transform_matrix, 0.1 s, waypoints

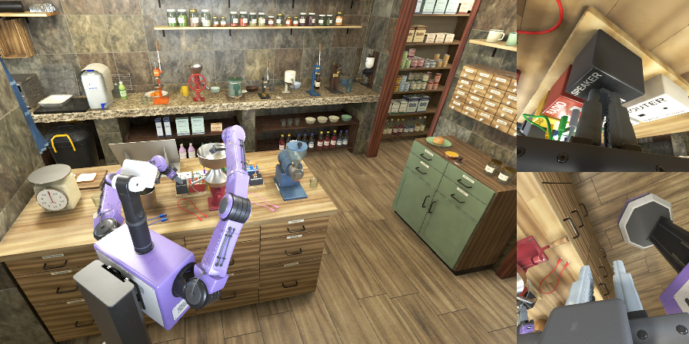R 495 -62 419, -2 5 -100, -83 -55 -1, 26. L 683 505 96, 53 -16 -84, 30 95 0, 11. Base. Camera -362 -720 1128, 72 44 -53, 53 -85 1
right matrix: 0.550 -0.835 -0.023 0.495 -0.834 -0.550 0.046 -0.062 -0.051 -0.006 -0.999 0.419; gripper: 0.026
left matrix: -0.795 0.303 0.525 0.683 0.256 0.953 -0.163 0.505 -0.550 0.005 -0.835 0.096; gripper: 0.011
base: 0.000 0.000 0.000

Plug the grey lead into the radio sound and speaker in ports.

right matrix: 0.550 -0.835 -0.025 0.495 -0.834 -0.550 0.045 -0.060 -0.051 -0.004 -0.999 0.418
left matrix: -0.802 0.303 0.514 0.682 0.260 0.953 -0.158 0.507 -0.538 0.007 -0.843 0.088; gripper: 0.000
